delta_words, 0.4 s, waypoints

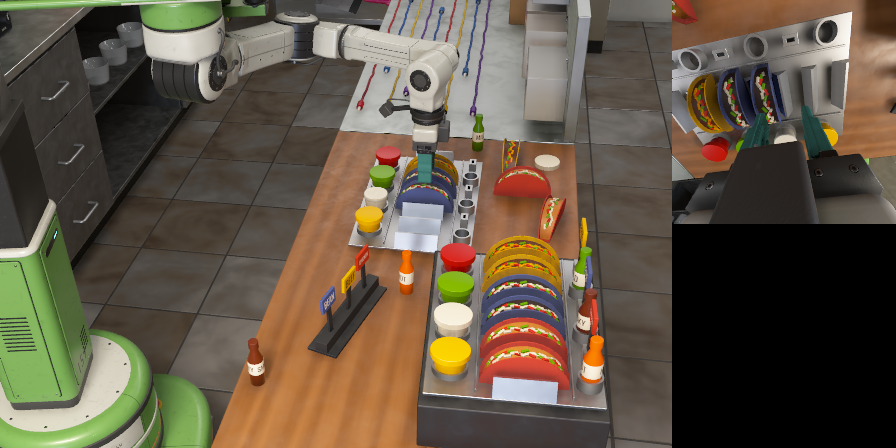R 151 968 1584, 0 100 1, -20 1 -98, 45. Base. Camera 1917, -2 57 82, 100 4 0

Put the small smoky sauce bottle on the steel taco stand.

R left 42 up 14 near 137 tipaway 0 B500500500
